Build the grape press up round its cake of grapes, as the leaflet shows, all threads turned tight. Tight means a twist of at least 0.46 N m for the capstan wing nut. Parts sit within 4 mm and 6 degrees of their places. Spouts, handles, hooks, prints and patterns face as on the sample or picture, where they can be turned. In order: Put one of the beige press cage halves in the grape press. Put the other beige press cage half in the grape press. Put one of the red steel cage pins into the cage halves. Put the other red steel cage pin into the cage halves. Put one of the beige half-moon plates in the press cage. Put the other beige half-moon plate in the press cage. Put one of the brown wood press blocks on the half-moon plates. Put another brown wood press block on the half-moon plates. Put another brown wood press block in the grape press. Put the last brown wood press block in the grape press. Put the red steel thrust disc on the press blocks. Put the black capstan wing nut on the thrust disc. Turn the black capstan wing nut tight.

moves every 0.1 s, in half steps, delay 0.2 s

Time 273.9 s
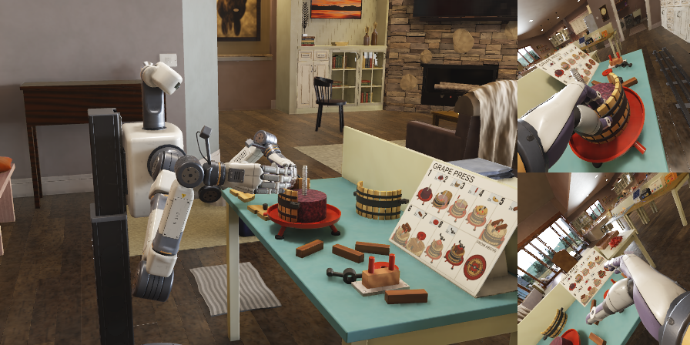C515 R508590599562521575577496437096t515488623i521606624m504606625r487607622l472604602e431660580 L522640735501592462433529568007t516466624i521441625m504447625r487447622l472446609e449657791

Lt500494499i500503499m500502499r500501500
Lt501500500i500499500m500501500r500501500l500501500
Lt500502500i500497500m500498500r500498500l500498500
Lt500504500i500496500m500495500r500495500
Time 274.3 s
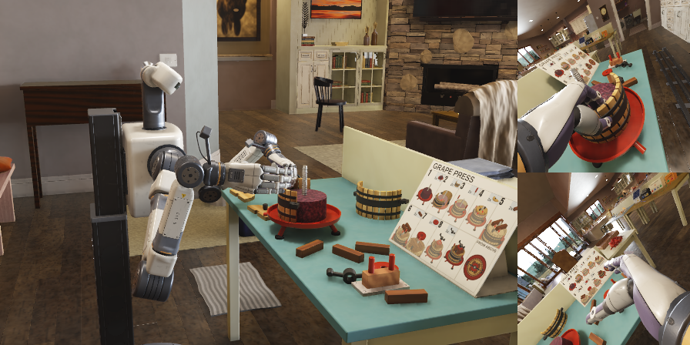C515 R508590599562521575577496437096t515488623i521606624m504606625r487607622l472604602e431660580 L522640735501592462433529568008t515466624i521441625m504447625r487447622l473445609e449657791

Lt500510500i500490500m500488500r498480501l499485500
Lt500512500i500489500m500482500r500482500l499483500
Lt500507500i500493500m500486500r500485499l500486500
Lm500493500r501494499l501493500
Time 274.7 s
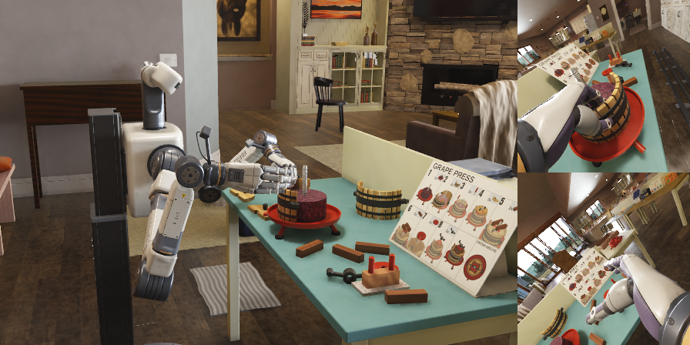C515 R508590599562521575577496437096t515488623i521606624m504606625r487607622l472604602e431660580 L522641735501592462433529568022t515473624i521433625m504439625r486436622l472437609e449657791

Lr501499500
Lr500501501l500499500
hold
hold
L501484502
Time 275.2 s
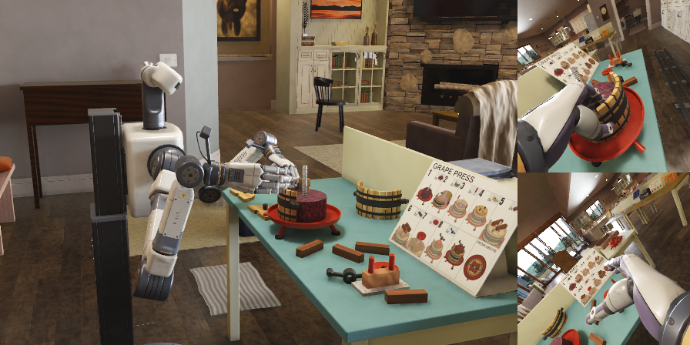C515 R508590599562521575577496437096t515488623i521606624m504606625r487607622l472604602e431660580 L522641735500592461432529568034t515478624i521429625m504429625r487428622l473426609e449657790

L500464504
L500442507
L500428507
L500412504
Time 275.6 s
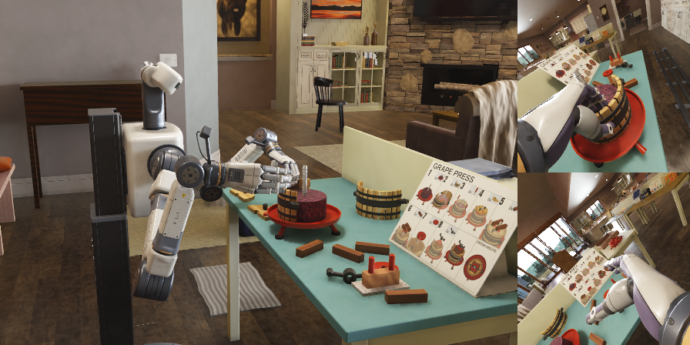C515 R508590599562521575577496437096t515488623i521606624m504606625r487607622l472604602e431660580 L522635736501592462432529568034t515478624i521429625m504429625r487428622l472426609e452654791

L499402503e549444501
L498400501
L500408500
L500428500
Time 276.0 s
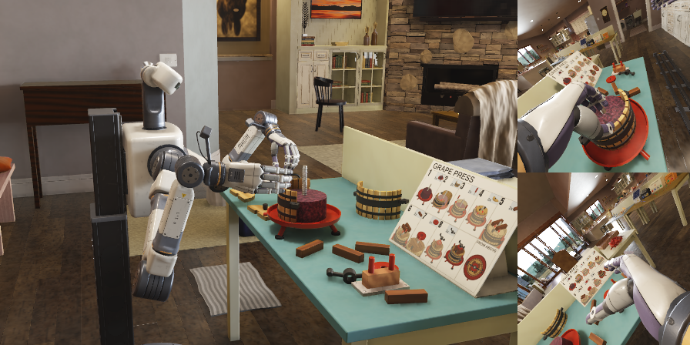C515 R508590599562521575577496437096t515488623i521606624m504606625r487607622l472604602e431660581 L522616737501592462432529568034t515478624i521429625m504429625r487428622l472426609e461643792

L500448500
L500474500
hold
hold
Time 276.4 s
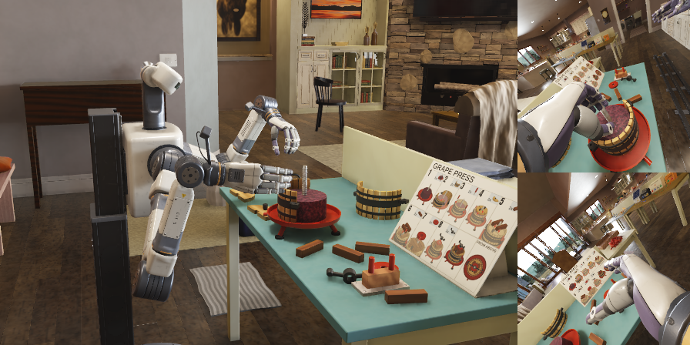C515 R508590599562521575577496437096t515488623i521606624m504606625r487607622l472604602e431660581 L522605737501592462432529568034t515478624i521429625m504429625r487428622l472426609e466635792

hold
B500500496
B500500484
B500500467
B500500451
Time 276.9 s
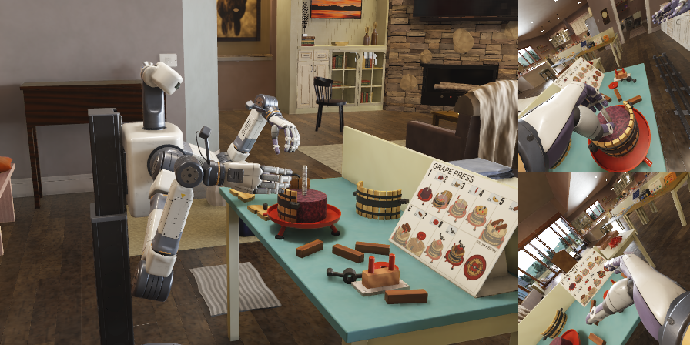C515 R507590597564521574576496435096t515488623i521606624m504606625r487607622l472604602e429660580 L523605734500592461434529569034t515478624i521429625m504429625r487428622l472426609e468635791

B500500440
B500500434
B500500435
B500500441
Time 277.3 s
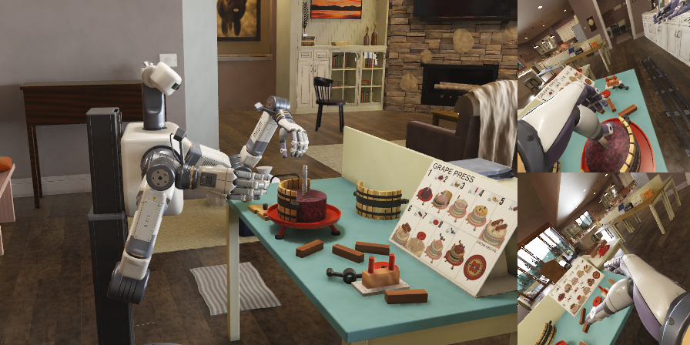C515 R489590581576521562564496423096t515488623i521606624m504606625r487607622l472604602e410660577 L529605713493592462447529580034t515478624i521429625m504429625r487428622l472426609e485635778

B500500452
B500500466
B500500483
hold
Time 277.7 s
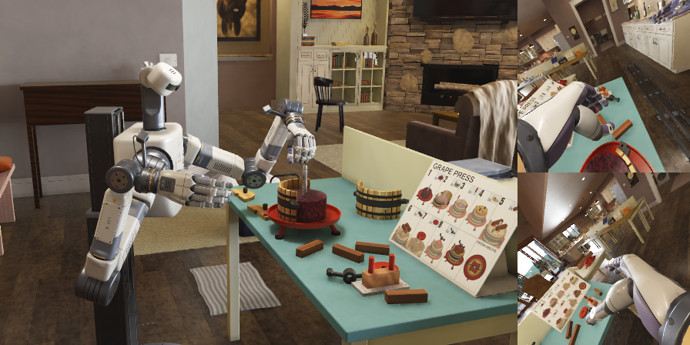C515 R472590569584521550552496415096t515488623i521606624m504606625r487607622l472604602e393660577 L531605693487592464459528587034t515478624i521429625m504429625r487428622l472426609e497635765

hold
hold
L500500500
hold
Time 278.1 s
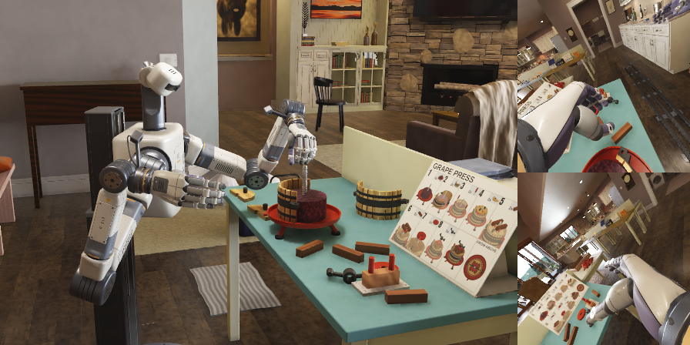C515 R471590568584521549551496414096t515488623i521606624m504606625r487607622l472604602e392660577 L531605693487592464460529587034t515478624i521429625m504429625r487428622l472426609e498635764

hold
L510504505501492502500t500502500i500498500m500498500r500498500l500498500
L523508512500482504500
L540512520501472509500
L549514527502466511500
L554516531503462510500
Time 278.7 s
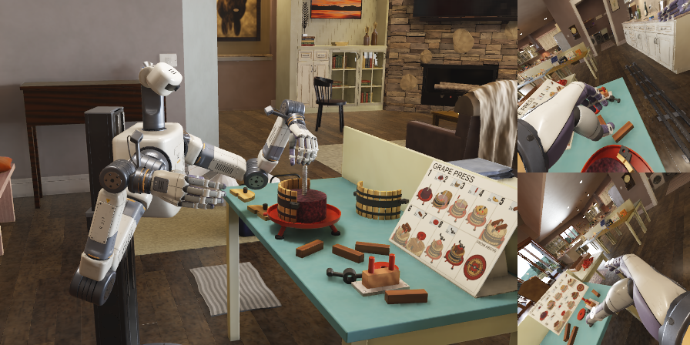C515 R471590568584521549551496414096t515488623i521606624m504606625r487607622l472604602e392660577 L534606694488592463452528584037t515479624i521427625m504427625r487426622l472425609e497636766

L556518534502462508500
L556520539502462508500
L557522540501460506500
L559524544503460505500
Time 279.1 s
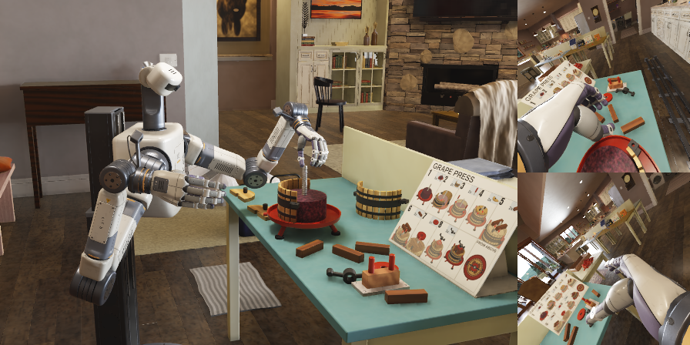C515 R471590568584521549551496414096t515488623i521606624m504606625r487607622l472604602e392660577 L545609701491592462431522569038t515480624i521427625m504427625r487426622l472424609e496635770

L558526546503460505500
L559526551502460503500
L558526554503460501500
L560526557504460500500
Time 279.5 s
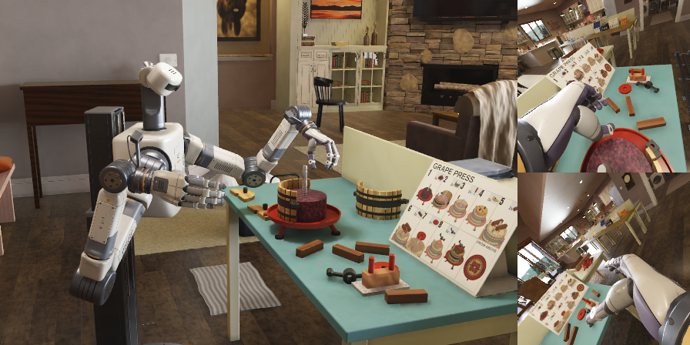C515 R471590568584521549551496414096t515488623i521606624m504606625r487607622l472604602e392660577 L557614710498592462414518547038t515480624i521427625m504427625r487426622l472424609e494636774

L561528559504460500500
L561530562503460498500
L560530564504462495500
L559528567506462494500
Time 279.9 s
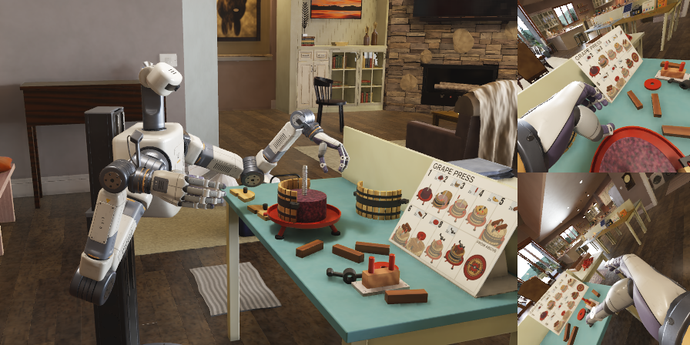C515 R471590568584521549551496414096t515488623i521606624m504606625r487607622l472604602e392660577 L570619721508593465404517522038t515480624i521427625m504427625r487426622l472424609e493636777

L560530569506460494500
L560530569506460491500
L560530571508462490500
L558528573510464489500
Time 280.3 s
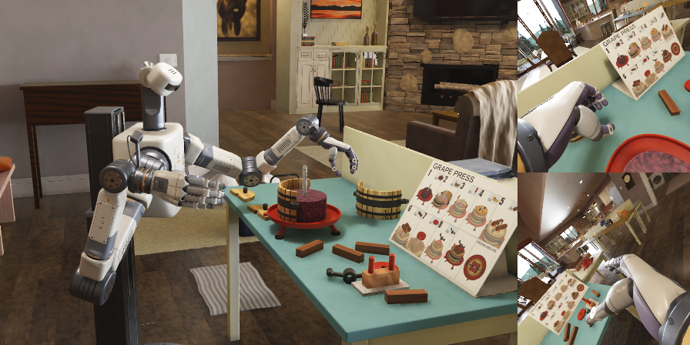C515 R471590568584521549551496414096t515488623i521606624m504606625r487607622l472604602e392660577 L583625735520594472402520496038t515480624i521427625m504427625r487426622l472424609e491637779

L557528575511464487500
L554526577511464484500
L549528573511466484500
L543540560512472486500
